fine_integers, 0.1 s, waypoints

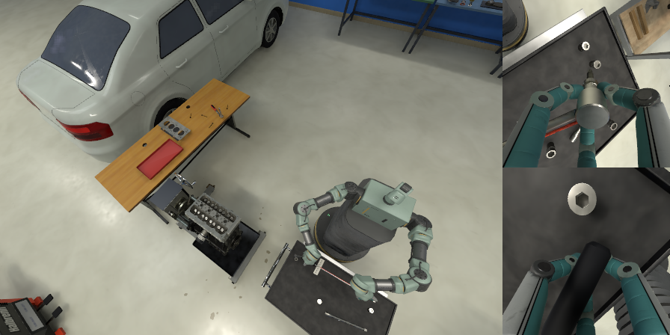R 547 -237 854, 6 0 -100, -100 4 -6, 6, tips 0 -11 147, 8 9 147, -10 4 147. L 562 117 1037, -2 46 -89, 3 89 46, 14, tips 0 24 145, 11 -5 146, -9 -3 145. Base. Camera 827 -358 2515, -37 -34 -87, -56 83 -9
54715,-23677,85438,-21415,22323,-666,606,0,-1113,14738,752,872,14690,-959,413,14681,56202,11711,103674,-428,-30275,-7351,1446,0,2362,14521,1143,-453,14568,-919,-336,14522,0,0,0

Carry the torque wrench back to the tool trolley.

54724,-23620,85024,-21451,22263,-726,0,0,-586,14477,208,76,14274,-933,430,14691,56184,11571,103155,-464,-30272,-7359,2674,-100,-1223,12136,-1548,1835,12071,2073,1869,11622,-21,-41,5
